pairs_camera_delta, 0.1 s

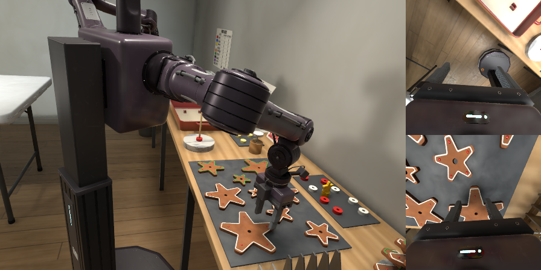R 182 239 763, -14 91 38, 43 40 -81, 57. L -280 -300 1354, -10 91 40, 72 35 -60, 110. Base. Camera 555, 10 -91 -40

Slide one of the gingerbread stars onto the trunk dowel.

R: position x=-1 y=+12 z=+1 rotation rx=-0.4 ry=+0.5 rz=+0.6 | L: position x=+0 y=+0 z=+0 | base forward=+0 left=+0 turn_left=+0.0
